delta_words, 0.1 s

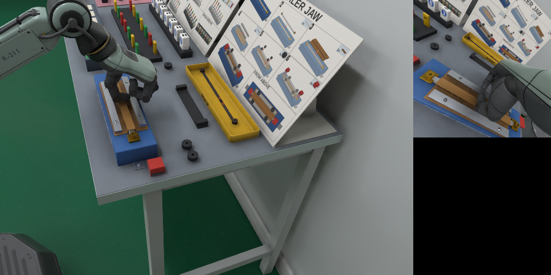R -144 511 667, -8 100 -1, 93 8 35, 3, tips 22 39 128, 24 70 130, 8 54 76, -13 51 67. Base. Camera 1361, 5 68 73, 100 -7 0

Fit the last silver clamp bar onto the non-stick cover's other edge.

R right 1 down 1 tipnear 1 tipleft 3 close 3t501506497i501493496m500500500r500500500 B500500500
